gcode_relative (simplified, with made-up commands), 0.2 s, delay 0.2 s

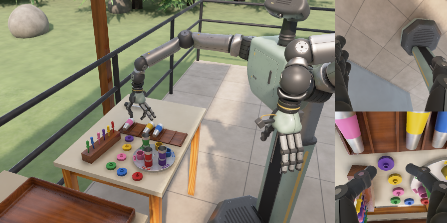R 648 -375 119, 9 16 -98, -84 55 1, 45, tips 0 -32 145, 23 101 131, 0 30 146, -23 101 131. L 336 448 437, 0 0 -100, 0 -100 0, 126, tips 0 76 145, 23 -74 147, 0 -74 147, -23 -74 147. Base. Camera 834 1042 974, -22 -84 -50, -97 24 1

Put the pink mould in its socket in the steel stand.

T1 G91 G1 X9.2 Y-35.9 Z-13.9 A0.7 B-0.6 C-0.3 S44.9
